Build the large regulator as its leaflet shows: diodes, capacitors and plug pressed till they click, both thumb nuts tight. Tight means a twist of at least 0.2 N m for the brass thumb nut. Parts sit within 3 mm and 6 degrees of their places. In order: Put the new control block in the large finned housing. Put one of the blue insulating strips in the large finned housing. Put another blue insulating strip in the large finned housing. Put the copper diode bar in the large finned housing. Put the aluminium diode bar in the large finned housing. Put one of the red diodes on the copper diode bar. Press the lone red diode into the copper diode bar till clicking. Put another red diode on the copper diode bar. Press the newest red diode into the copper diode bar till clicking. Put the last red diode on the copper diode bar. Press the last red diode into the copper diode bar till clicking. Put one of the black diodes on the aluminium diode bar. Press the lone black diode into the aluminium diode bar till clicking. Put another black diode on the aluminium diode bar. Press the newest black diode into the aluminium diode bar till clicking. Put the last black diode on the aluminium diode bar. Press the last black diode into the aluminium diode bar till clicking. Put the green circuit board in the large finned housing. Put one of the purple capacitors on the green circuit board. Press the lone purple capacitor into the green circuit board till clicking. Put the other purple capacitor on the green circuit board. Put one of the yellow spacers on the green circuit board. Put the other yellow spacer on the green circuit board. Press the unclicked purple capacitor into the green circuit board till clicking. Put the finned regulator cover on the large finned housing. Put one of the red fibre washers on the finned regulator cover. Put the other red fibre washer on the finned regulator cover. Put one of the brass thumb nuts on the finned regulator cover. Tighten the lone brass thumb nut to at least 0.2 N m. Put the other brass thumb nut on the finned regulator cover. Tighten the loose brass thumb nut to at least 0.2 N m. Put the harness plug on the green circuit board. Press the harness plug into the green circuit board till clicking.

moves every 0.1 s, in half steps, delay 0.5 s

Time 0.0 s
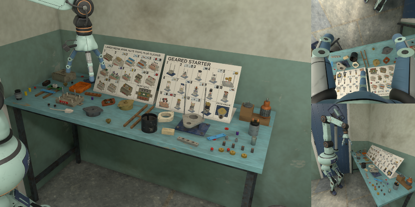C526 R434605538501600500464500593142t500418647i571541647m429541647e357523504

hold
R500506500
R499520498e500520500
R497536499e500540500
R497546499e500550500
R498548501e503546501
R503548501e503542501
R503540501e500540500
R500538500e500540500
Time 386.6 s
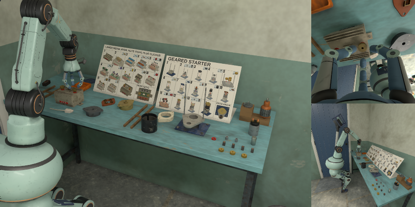C526 R389664644501600500538500407037t500473647i523513647m477513646e380554573

R494500490490428492500
R492500488487426491500
R492500488486426493500
R492500488484426494500
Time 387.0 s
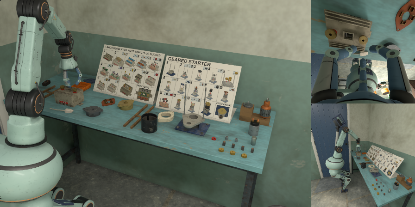C526 R387661641507600499573494432036t500474647i523513647m477513646e378552569

R495500489484428494500
R495500489481426493500
R494500487481428493500
R494502487480430494500
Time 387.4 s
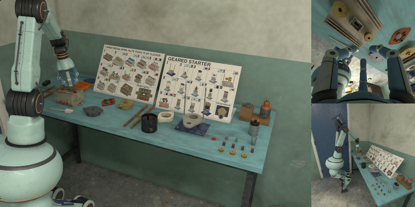C526 R386661638515599497597485482037t500474647i523513647m478514646e377552568

R494500490477428493500
R494500490475428495500
R494500487475430495500
R494500487472430494500
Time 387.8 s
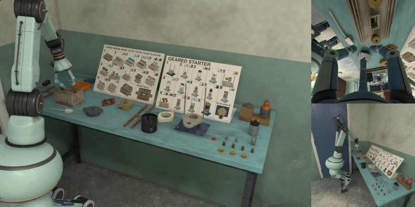C526 R385661635524597495587481544037t500474647i523513647m478514646e376551567

R492500488471430495500
R494502490471432495500
R495502489469430496500
R494500487466432496500
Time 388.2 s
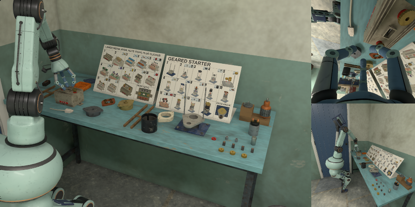C526 R384661633532595494550489586037t500474647i523513647m478514646e375551567

R492500488466434496500
R494500490465434497500
R494500487463434498500
R494502487462434496500
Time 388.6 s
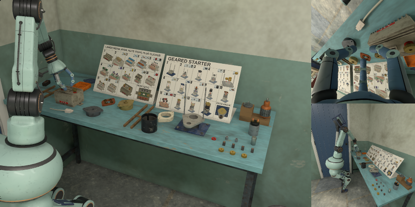C526 R383661630540592493499508600037t500474647i523513647m478514646e373551568

R494502487460436497500
R495504489460438497500
R494514487461442499500
R494532487466450498500
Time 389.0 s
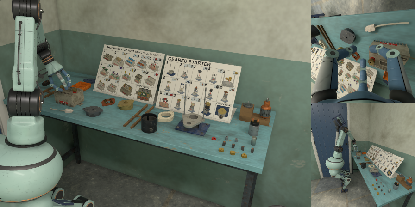C526 R382661627547588491452534581037t500474647i523513647m478514646e372552569

R493566485478470500500
R493592485
R494596487500500500500
R495586489
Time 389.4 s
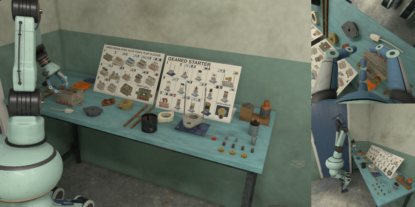C526 R381662625554584490424553537037t500474647i523513647m478514646e370552570

R498550494
R499516498
hold
hold
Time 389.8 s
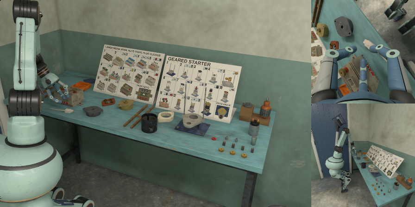C526 R380677622556582489420558515037t500474647i523513647m477514646e367557579

R509506499
R517512496
R519516497500498500500
R519514497
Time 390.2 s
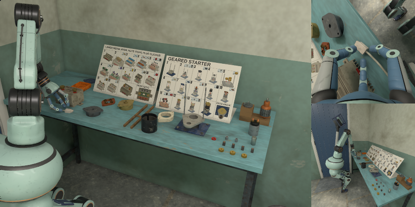C526 R379687621557582489420558515037t500474647i523513647m477514646e364562587

R511508498
hold
R502502499m499500501
Rt500505500i496498500m503498501
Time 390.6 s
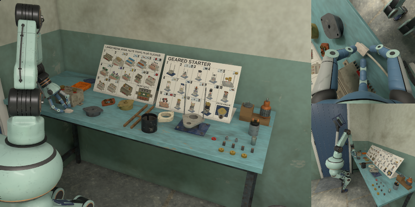C526 R381688620556582489419557515037t500474647i523513647m477514646e365562588

hold
Rt500505500m504498500
Rt500505500i496498500m505498500
Rt500505500i496498500m505498500
Rt500505500i500501500m500501500
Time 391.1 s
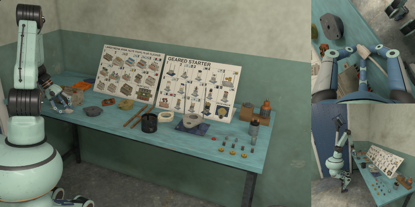C526 R383690620556582490419557515036t500474647i522512646m478513646e366563588

Rt500505500
Rt500505500
Rt500505500
Rt500505500
